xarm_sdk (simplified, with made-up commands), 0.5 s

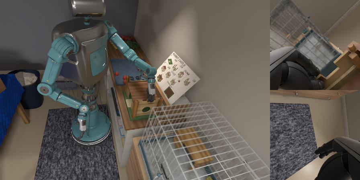R 156 -361 732, -53 -18 -83, 74 -57 -35, 96, tips 15 -12 123, 21 106 124, 4 106 125. L 585 -26 1012, 5 -6 -100, -60 79 -8, 1, tips 16 -39 124, 22 -54 125, 4 -55 125. Base. Camera 678 -838 1774, -20 73 -65, 91 38 15
right.set_servo_cartesian([155.6, -360.8, 732.1, -157.0, 25.9, 62.8])
right.set_gripper_position(850)
right.move_thumb(15.1, -12.0, 123.1)
right.move_index(21.2, 105.6, 124.3)
right.move_middle(4.1, 106.3, 125.3)
left.set_servo_cartesian([585.0, -26.0, 1011.8, -175.5, -0.1, -142.9])
left.set_gripper_position(7)
left.move_thumb(15.8, -38.9, 123.9)
left.move_index(21.8, -54.3, 125.4)
left.move_middle(4.2, -55.0, 124.8)
base.move(0.0, 0.0, 0.0)

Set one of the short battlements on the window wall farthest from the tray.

right.move_thumb(15.0, -12.0, 123.1)
right.move_middle(4.0, 106.3, 125.3)
left.set_servo_cartesian([584.9, -26.0, 1003.2, -175.4, 0.0, -142.9])
left.set_gripper_position(25)
left.move_thumb(15.8, -37.0, 124.0)
left.move_index(21.6, -56.2, 125.5)
left.move_middle(4.1, -56.7, 125.0)
